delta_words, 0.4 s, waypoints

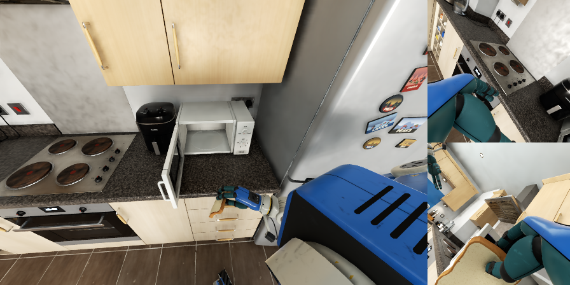R 28 496 280, -80 54 27, -51 -84 17, 8, tips 15 35 125, 21 57 125, 4 57 126. L -471 361 44, 51 36 78, 85 -34 -40, 96, tips 15 12 123, 21 -106 124, 4 -106 125. Base. Head -29 39. Camera 660, 0 63 78, 100 0 0

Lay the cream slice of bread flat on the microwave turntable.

R left 1 down 25 close 1t500501500i500500500m500500500 L left 1 down 25 B500500500 E500500
